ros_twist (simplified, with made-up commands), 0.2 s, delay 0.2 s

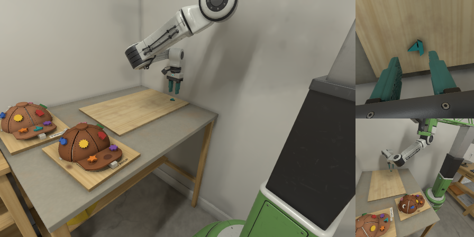R 737 -155 928, 0 0 -100, 96 27 0, 42. Base. Camera -128 496 1304, 69 -56 -47, -59 -80 8

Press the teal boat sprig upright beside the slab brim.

twist: {linear: {x: 0.002, y: 0.000, z: -0.114}, angular: {x: 0.00, y: 0.00, z: 0.00}}
gripper: {position: 0.042}
cmd_vel: {linear: {x: 0.000, y: 0.000}, angular: {z: 0.00}}
